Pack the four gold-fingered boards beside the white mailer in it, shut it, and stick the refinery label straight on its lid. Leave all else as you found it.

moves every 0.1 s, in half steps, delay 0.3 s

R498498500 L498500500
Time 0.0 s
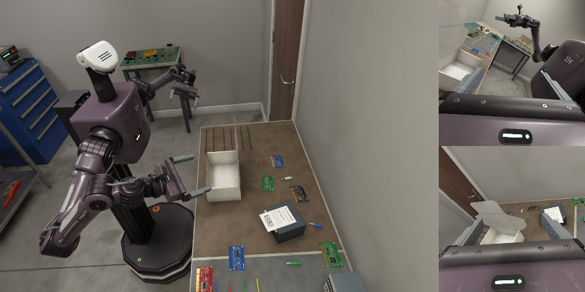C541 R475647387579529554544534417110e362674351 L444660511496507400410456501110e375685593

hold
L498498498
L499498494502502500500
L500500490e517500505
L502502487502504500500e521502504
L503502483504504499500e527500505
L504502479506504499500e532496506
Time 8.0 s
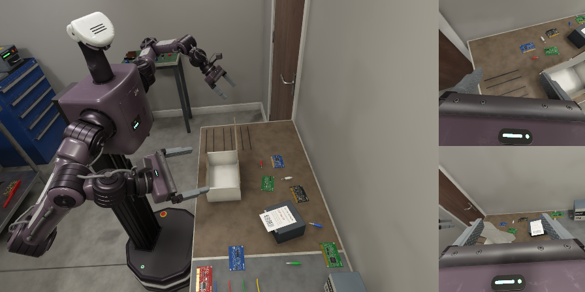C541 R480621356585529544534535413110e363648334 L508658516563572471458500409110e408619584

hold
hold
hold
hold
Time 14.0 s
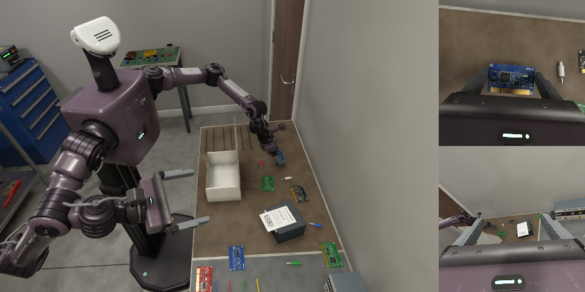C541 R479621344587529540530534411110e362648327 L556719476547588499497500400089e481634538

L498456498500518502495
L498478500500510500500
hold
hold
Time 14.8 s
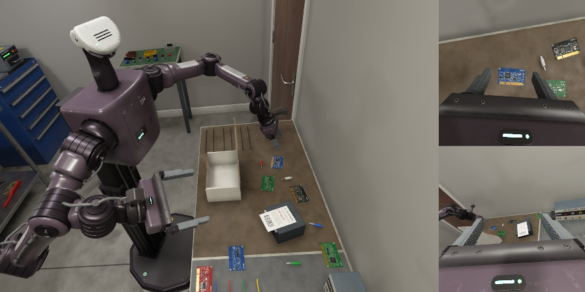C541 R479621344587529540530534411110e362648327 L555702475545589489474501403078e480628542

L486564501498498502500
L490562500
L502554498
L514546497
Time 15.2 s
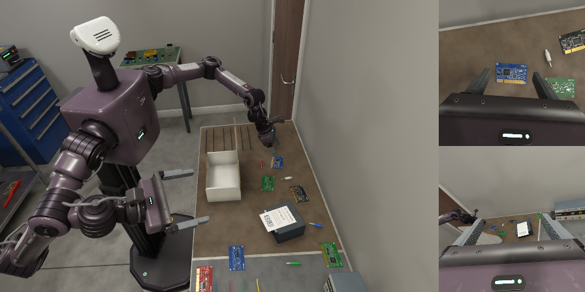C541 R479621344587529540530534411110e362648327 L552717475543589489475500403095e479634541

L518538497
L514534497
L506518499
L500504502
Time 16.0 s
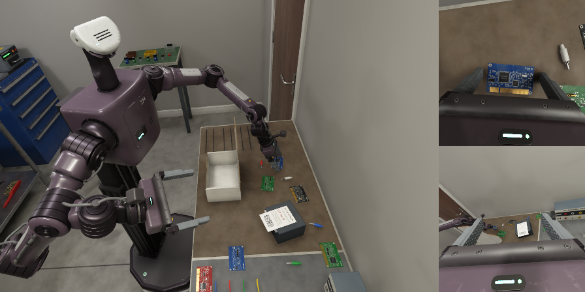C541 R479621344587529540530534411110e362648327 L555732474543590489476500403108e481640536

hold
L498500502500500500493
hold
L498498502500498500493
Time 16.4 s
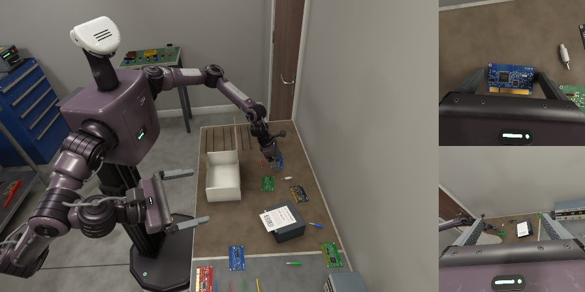C541 R479621344587529540530534411110e362648327 L555732474543589489476500403101e481640536

hold
L498500500500500500493
hold
hold
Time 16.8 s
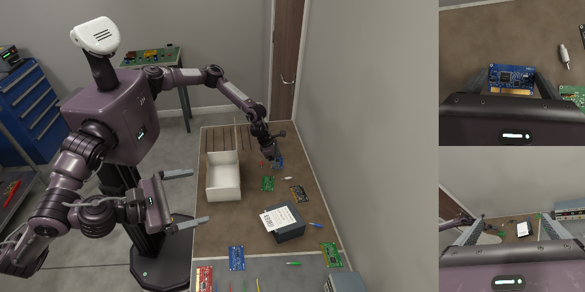C541 R479621344587529540530534411110e362648327 L555732474543589489476500403089e481640536

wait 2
L498476502
L498450502
L500430502500504500500
L498422500500508500500
L498412500500512502500
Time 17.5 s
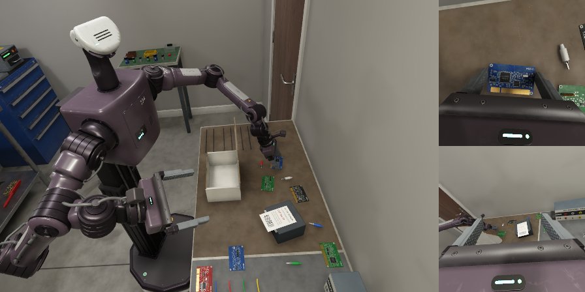C541 R480621344587529540530534411110e362648327 L555728474543589489476500403089e481638537

L498414500500516502500e502458510
L498428500500516500500e501466506
L498450500500512500500
L498474500
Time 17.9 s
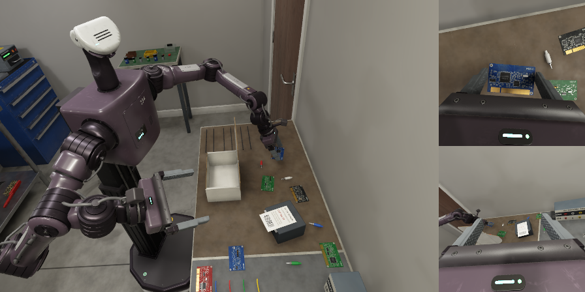C541 R479621344587529540530534411110e362648327 L555711474542590486469500405089e480630541

hold
hold
hold
B500500501
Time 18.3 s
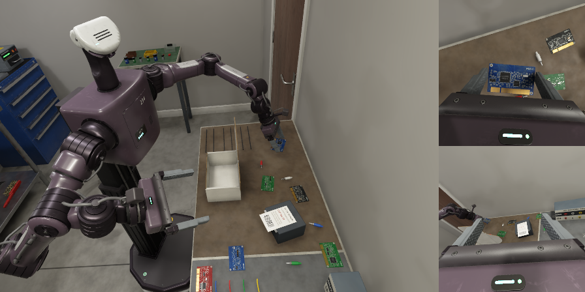C541 R479621344587529540530534411110e362648327 L555702474541590483462500407089e480627542

B500497508
B500493520
B501488535
B501484548
B502480558
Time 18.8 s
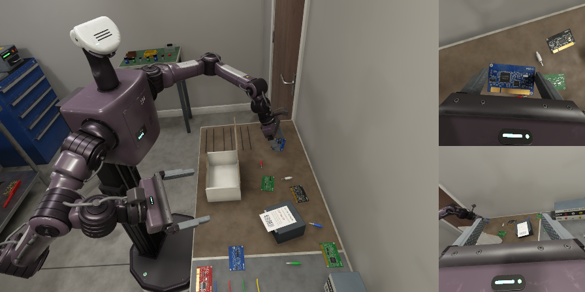C541 R481620345586529542531534411110e365648325 L554702476541590484464500407089e477627543

B502478565
B502477570
B502477571
B503477570
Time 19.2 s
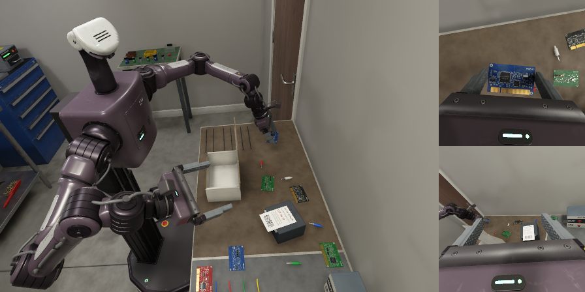C541 R495621353579529555545534417110e386648314 L547702494543590491479500402089e458627549

B503479565
B502481556
B501485545
B500489533
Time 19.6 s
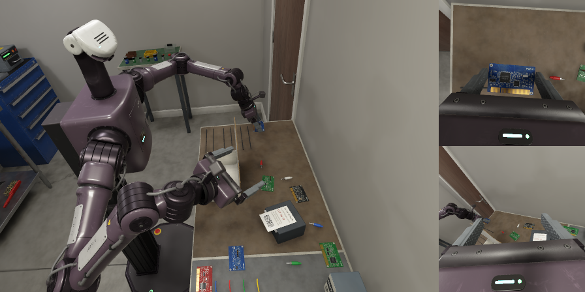C541 R512621369565529570562534429110e414648307 L532702518544590500501500400089e434627552

B500494519
hold
hold
hold
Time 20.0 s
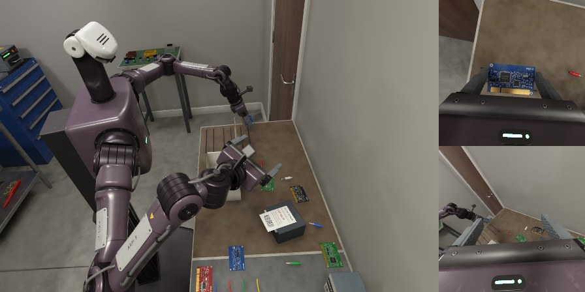C541 R521621379555529578570534438110e428648306 L522702529544590506514500401089e422627551

hold
hold
R498526492 L473498485
R502554487 L445498468500502500500
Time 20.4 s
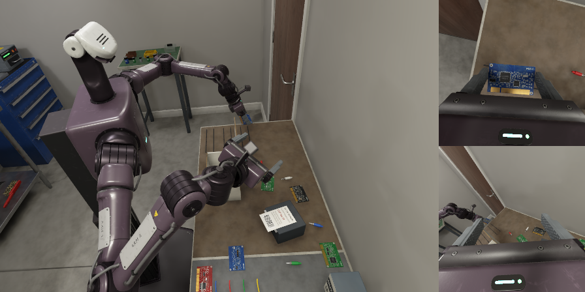C541 R521621380555529578570534438110e428648306 L521702530544590506514500401089e422627551

R501576484 L424496456500504500500
R504588479 L413496450500504500500
R508596478498502500500 L411498442500504500500
R516598478496504503500 L420498434498506502500
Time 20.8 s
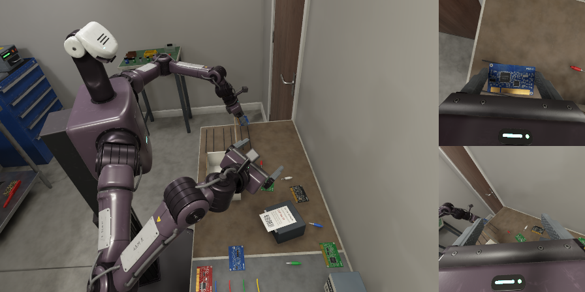C541 R521629378555529578570534438110e423654308 L514702525544590506513500401089e415627554

R528594478493506505500 L436498423498506502500
R540592478489510508500 L450500412500504500500
R553586479486516513500 L470502402500504500500e557506481
R561578480485520515500 L486502397500506502500e583506467
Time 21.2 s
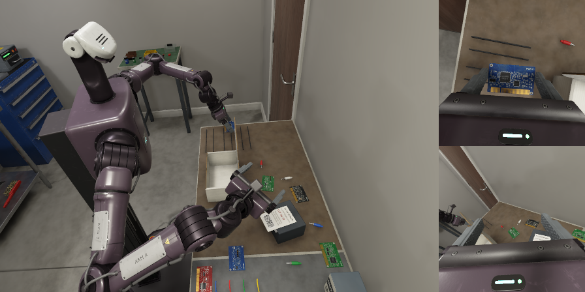C541 R524650373556531577569534436110e417658310 L496701511544590504509500400089e409628556

R565570479481522516500 L498500396500506502500e595508455
R568564483481522516500 L502498396498504500500e597492446
R564556485481522516500e566432481 L503498400498504500500e598464438
R560550486481522516500e574406483 L502498406500504500500e594452429
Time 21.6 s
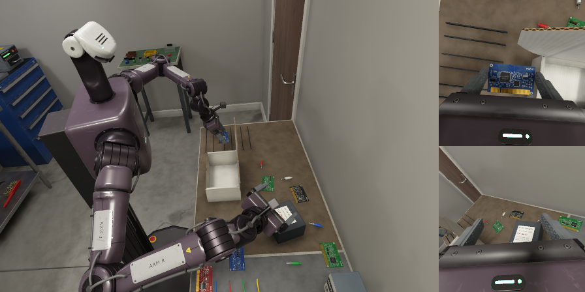C541 R537669368561545566557533425110e424652307 L490702489543590503505500400089e425629549

R546538487486518511500e566412491 L500500427e571458435
R532526486489514506500e545454501 L498500449500502500500e545472450
R522520489491510506500e533502510 L496498460e535476459
R521516492493510505500e532536518 L497498462498502500500e531476463
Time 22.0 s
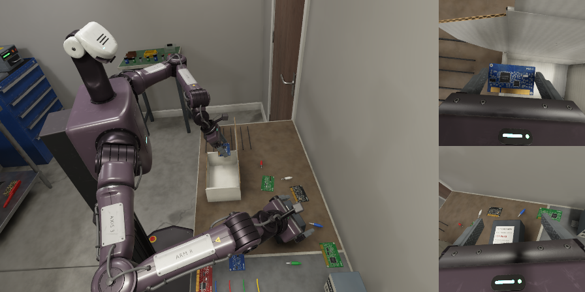C541 R552683365563561548541527413110e438635304 L492702468543590501502500400089e445621535

R523520493493510505500e532556526 L501498461e529478460
R535534491488512511500e547568542 L502498459500502500500e526486454
R552550486483518516500e568570558 L501500453e528496454
R555560487481520516500 L500500467500502500500
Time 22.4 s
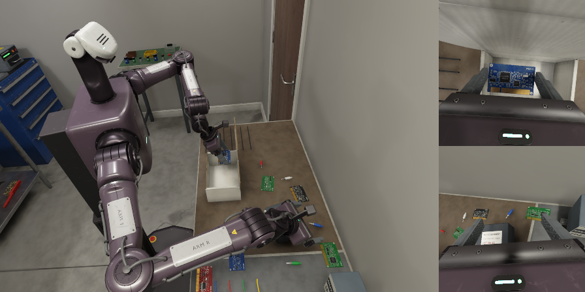C541 R558688362564566539532523408110e445640307 L492702458543590500501500400089e452615526

R543564490481522516500 L498498488
R521566494481522516500
R505570495481522516500
R496562493482518512500
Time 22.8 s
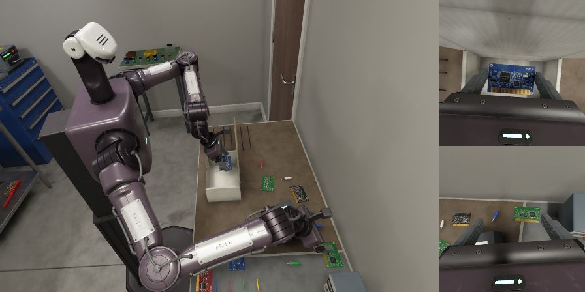C541 R570701359559577522517514403110e459652319 L493702450543590500500500400089e456615519

R495546495487514509500
R495526497493508505500
hold
hold
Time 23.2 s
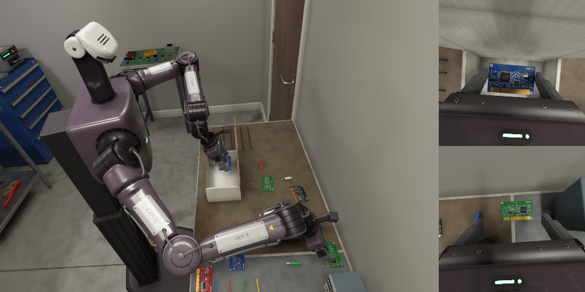C541 R571715358552585503502502400110e465656327 L492702450543590500500500400089e456615519

hold
hold
hold
hold
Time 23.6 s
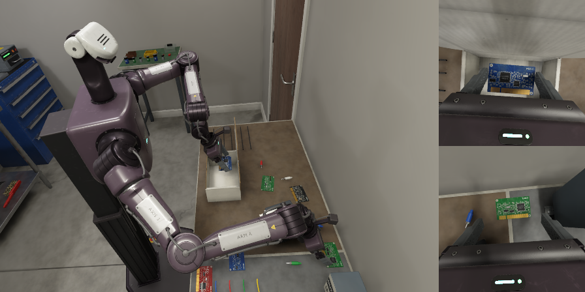C541 R571718357551586500500500400110e465656328 L492702450543590500500500400089e456615519

R496496501 L498498502
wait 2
L500522498500498498500
L501550496500496498500
R496498503 L499570496500498500500
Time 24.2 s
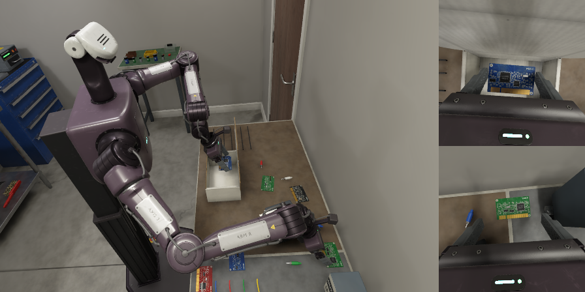C541 R571718357551586500500500400110e465656328 L492702450543590500500500400089e456615519

L498580500
L496582503
L496576503
L496556501
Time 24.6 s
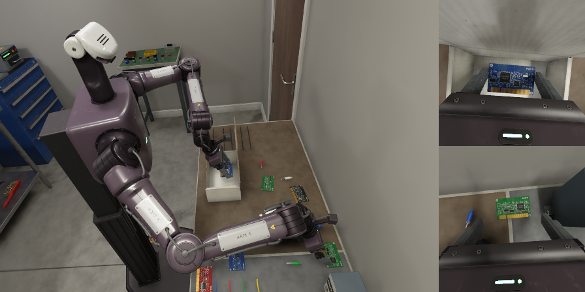C541 R571718357551586500500500400110e465656328 L493716449543590501502500400089e457623517

L498538500500500500513
L498518500e502506491
Le503496495
hold
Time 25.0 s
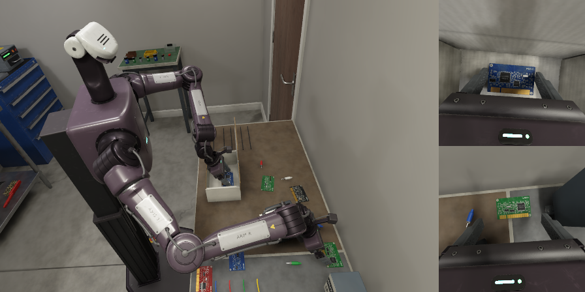C541 R571717357551586500500500400110e465656328 L493730449543590501502500400089e457631515

hold
hold
R514516499 L496472501
R530536498 L496442501
R536546499 L500420502
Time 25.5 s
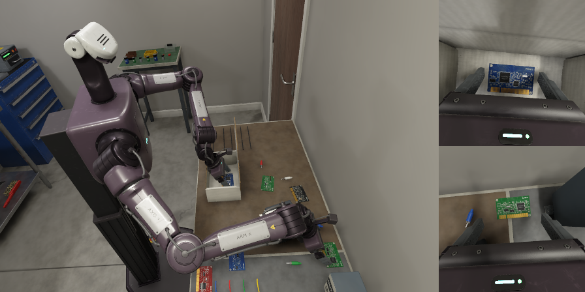C541 R571718357551586500500500400110e465656328 L493730449543590501502500400102e458631515

R535546499 L499410504
R526538499 L496408509500502500500
R518530498500500498493 L490412522500506500493
R508514500 L481434551500514500500e458454565
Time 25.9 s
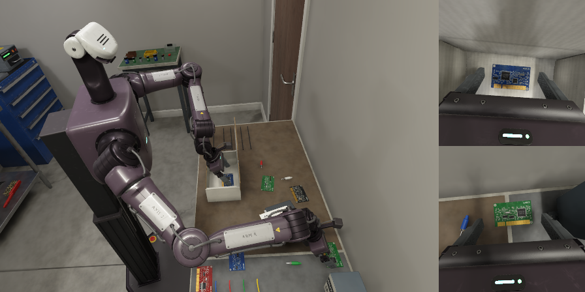C541 R578726357551586500500500400110e470658335 L493717449543590501502500400102e457623518

L475456578500522502500
L471472591501528504500
R496500503 L470478594501528504493
R496500501500500500493 L470478594501528504500
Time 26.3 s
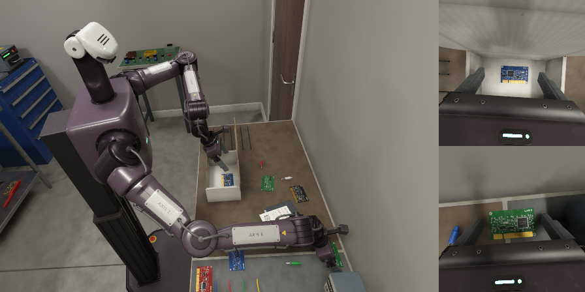C541 R582732356551586500500500400110e472658339 L490700457543590497493500400098e448613532

L471478593500528502493
R498500498500500500493 L471480593500528502500
L470480594501528504493
R498500500500500500493 L470478594503528504500
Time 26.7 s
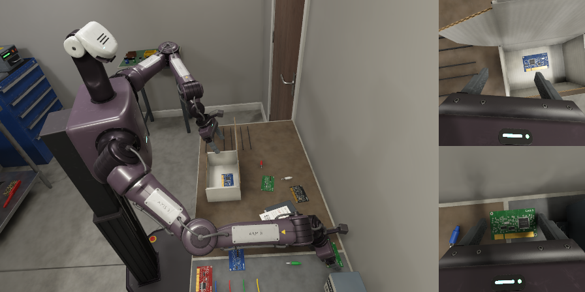C541 R582732357551586500500500400096e472658339 L484695478539591489472500404081e421612552

L473478591502526502493
L477484572500522502500
L483490550500516502493
L491494526
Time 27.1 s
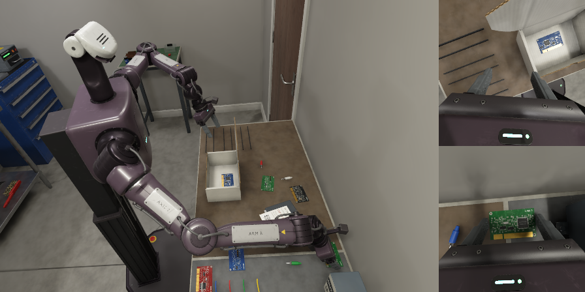C541 R582732357551586500501500400089e472658339 L478691499534592482452500412067e395615559

hold
hold
hold
hold
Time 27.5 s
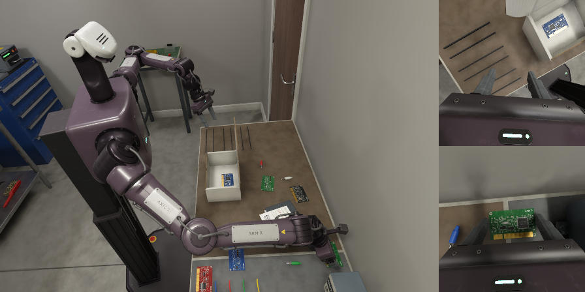C541 R582732357551586500500500400089e472658339 L475689508531592478444500417060e388617559

hold
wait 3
R498472500
R498442500
R498418498 L498498498
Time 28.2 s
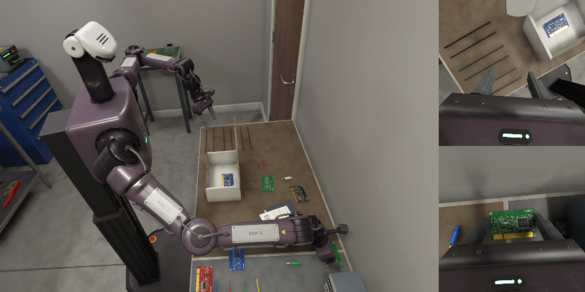C541 R582732357551586500500500400089e473658339 L475689508531593479444500417060e389616559

R494406499
R487400505500500502500e506480491
R471406510e500486488
R441434522
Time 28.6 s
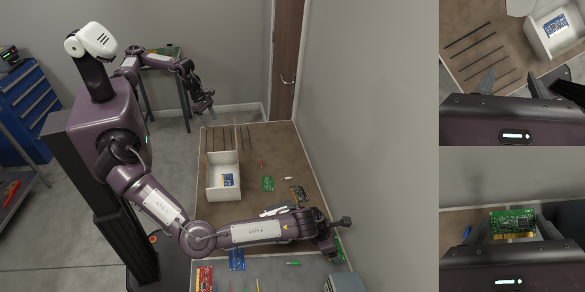C541 R582716357552586500500500400089e472654335 L475689508531593479444500417060e389616559

R410468532
R397490535500500502500
R395498535
R395502537
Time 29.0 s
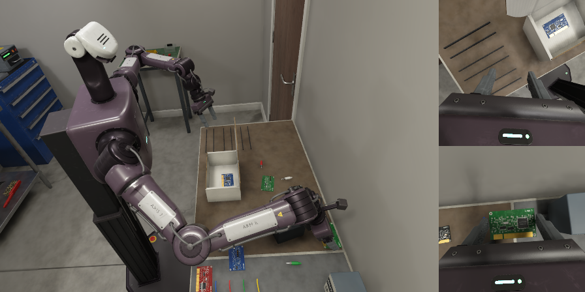C541 R570702361551586500500500400089e467653328 L475689508531593479444500417060e389617559

R396502539
R396502541e477466468
R396502539501498504500e483452465
R395502537e489456474
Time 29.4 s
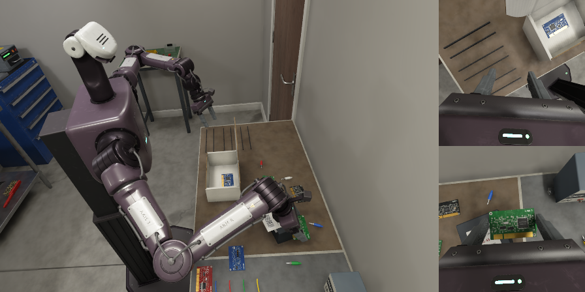C541 R547701369551586500500500400089e457653319 L475689508531593479444500417060e389617559

R393502537e492464481
R393502537e498470490
R399500536500500502500e508478498
R420500530e515486505
